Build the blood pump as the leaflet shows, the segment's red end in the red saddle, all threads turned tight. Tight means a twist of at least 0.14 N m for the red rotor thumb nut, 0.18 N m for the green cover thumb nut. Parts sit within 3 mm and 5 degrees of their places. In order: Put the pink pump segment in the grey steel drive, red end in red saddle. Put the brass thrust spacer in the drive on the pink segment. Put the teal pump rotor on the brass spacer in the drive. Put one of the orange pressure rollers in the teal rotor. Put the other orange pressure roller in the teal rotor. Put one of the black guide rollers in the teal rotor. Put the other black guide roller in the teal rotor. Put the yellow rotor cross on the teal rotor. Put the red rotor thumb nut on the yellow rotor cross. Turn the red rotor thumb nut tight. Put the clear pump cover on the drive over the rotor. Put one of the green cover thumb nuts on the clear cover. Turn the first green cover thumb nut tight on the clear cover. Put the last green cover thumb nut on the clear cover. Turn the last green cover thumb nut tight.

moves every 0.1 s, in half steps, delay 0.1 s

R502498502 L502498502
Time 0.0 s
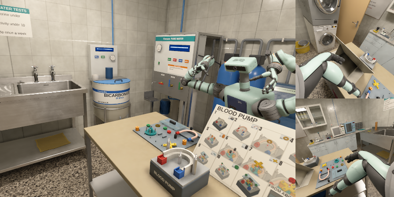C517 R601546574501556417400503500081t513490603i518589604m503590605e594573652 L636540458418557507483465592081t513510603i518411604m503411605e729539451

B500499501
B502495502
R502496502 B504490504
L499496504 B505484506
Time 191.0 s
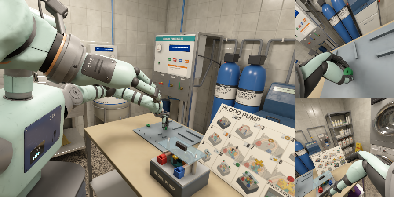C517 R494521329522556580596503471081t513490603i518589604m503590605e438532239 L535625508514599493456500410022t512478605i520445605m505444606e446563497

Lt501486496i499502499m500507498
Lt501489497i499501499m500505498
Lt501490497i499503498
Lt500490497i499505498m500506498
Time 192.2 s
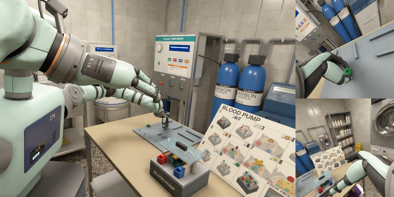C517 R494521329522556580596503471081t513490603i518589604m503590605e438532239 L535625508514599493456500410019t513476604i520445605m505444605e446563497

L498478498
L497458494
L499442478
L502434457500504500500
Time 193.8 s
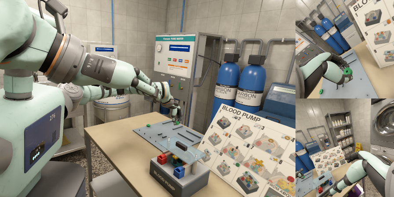C517 R494521328522556580596503471081t513490603i518589604m503590605e438532239 L542588446513599491435501424018t513475604i520445605m505445605e469555483

L510474396500512500500
L510480394500514498500
L508488394500514498500
L508494394500512500500
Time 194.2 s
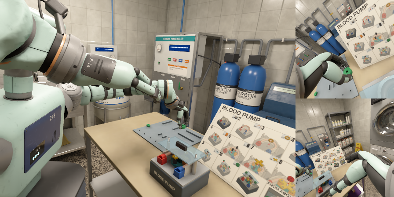C517 R494521328522556580596504471081t513490603i518589604m503590605e438532239 L544583423512599490428502431018t513475604i520445605m505445605e481553470

L510498394500512500500
L508500394500514498500
L508500396498514498500
L507500402498512498500
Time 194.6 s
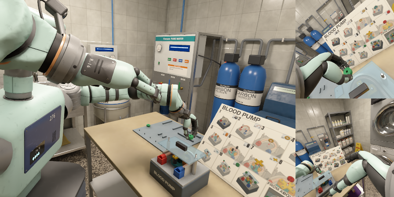C517 R494521328522556580596504471081t513490603i518589604m503590605e437532239 L547584399511599490422502438018t513475604i520445605m505445605e490553453

L504504427500508498500
L502510457500506500500
L500508482
hold
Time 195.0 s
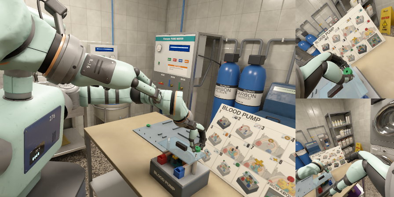C517 R494521328522556580596504471081t513490603i518589604m503590605e437532239 L548586384510599489418502443018t513475604i520445605m505445605e493554443

hold
hold
hold
hold
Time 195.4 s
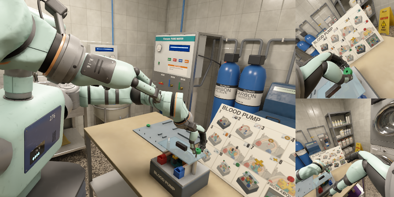C517 R494521328522556580596504471081t513490603i518589604m503590605e437532239 L548586384510599489418502443018t513475604i520445605m505445605e493554443

hold
L497496504
hold
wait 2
L498500502500500498500
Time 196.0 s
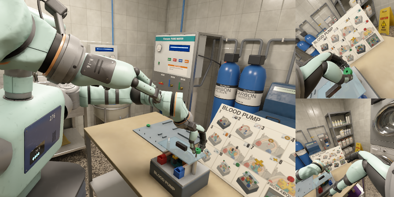C517 R494521328522556580596504471081t513490603i518589604m503590605e437532239 L548586385510599489418502443018t513475604i520445605m505445605e493554444

L498502502501500496500
L496504503
L496506501
L496506501
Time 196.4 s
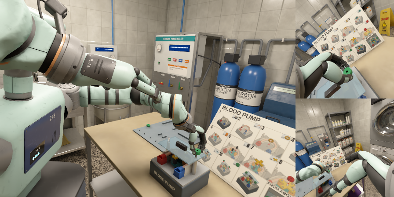C517 R494521328522556580596504471081t513490603i518589604m503590605e437532239 L548587384512599489418504443018t513475604i520445605m505445605e493555444

L496506503t500485495
L498508502
L498496502
hold
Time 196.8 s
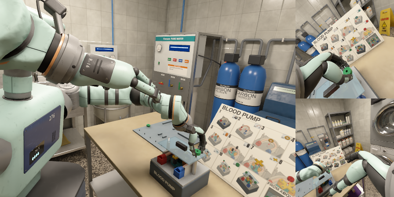C517 R494521328522556580596503471081t513490603i518589604m503590605e437532239 L548587384512599489418504443018t513475604i520445605m505445605e493555444

hold
hold
L496498503
hold
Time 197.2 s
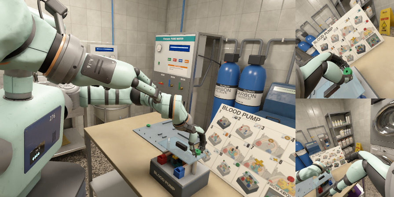C517 R494521328522556580596504471081t513490603i518589604m503590605e437532239 L548587384512599489418504443018t513475604i520445605m505445605e493555444

hold
L496490503
L496484503502500500500
L496490503
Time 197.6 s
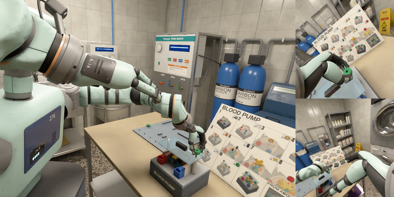C517 R494521328522556580596504471081t513490603i518589604m503590605e437532239 L548586385512599490418504443018t513475604i520445605m505445605e493554444

L496498503
hold
L498498502
hold
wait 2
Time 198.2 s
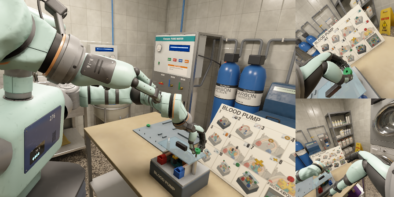C517 R494521328522556580596504471081t513490603i518589604m503590605e437532239 L548586385512599490418504443018t513475604i520445605m505445605e493554444

L496500501
L496502501498500498500
L498504502
L498506502
L498506502
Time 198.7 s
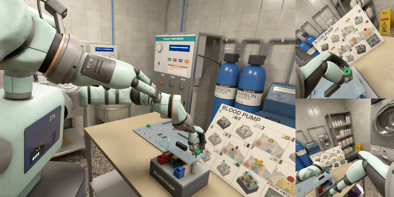C517 R494521328522556580596504471081t513490603i518589604m503590605e437532239 L548588385513599489418505443018t513475604i520445605m505445605e493555444

L498504502
L496504503
L496506503
hold
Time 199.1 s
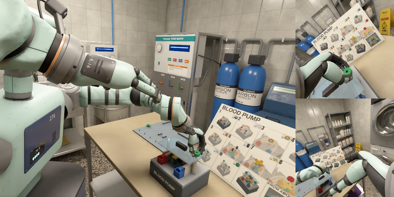C517 R494521328522556580596504471081t513490603i518589604m503590605e437532239 L548590385513599489418504443018t512475604i520445605m505445605e493556444

hold
L498498502500516500500
L498498502500532500500
L496498503500536500500
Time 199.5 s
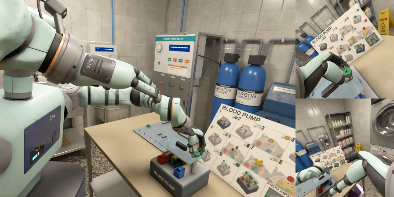C517 R494521328522556580596504471081t513490603i518589604m503590605e437532239 L548590385512599489414504450018t513475604i520445605m505445605e492558447

L499498504500536500500
L498498502500536498500
L498498502498534498500t499489497i499506498m500506498
L498498502498520500500t500496499i500502499m500502499
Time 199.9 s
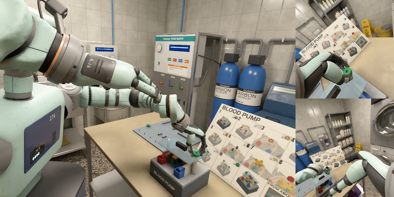C517 R494521328522556580596504471081t513490603i518589604m503590605e437532239 L548590385509599486403505475018t513475604i520445605m505445605e490562453

L498498502500506500500t500501500i500499500m500499500
Lt500501500i500499500m500499500
Lt500502500i500498500m500498500
Lt500502500i500497500m500498500
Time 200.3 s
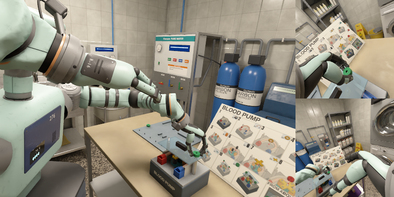C517 R494521328522556580596504471081t513490603i518589604m503590605e437532239 L548590385508599485402505481022t513477604i520444605m505443605e489562454

Lt500505500i500495500m500495500
Lt500505500m500496500
hold
Lm501499500
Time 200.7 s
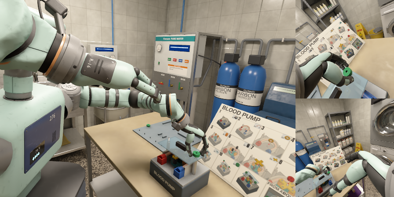C517 R494521328522556580596504471081t513490603i518589604m503590605e437532239 L548590385508599485402505481031t513482604i520439605m505438605e489563454

L499496504500498500500
L509496521502490502500
L523494535505482505500
L534494530507480505500
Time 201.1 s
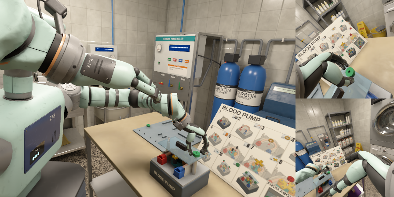C517 R494521328522556580596503471081t513490603i518589604m503590605e437532239 L551589389507599487404503474034t512485605i520439605m506438605e490561453

L540498515507478505500
L537498487507478505500t502495500
L523498463507478505500t503494500
L494498454507478505500t506497500
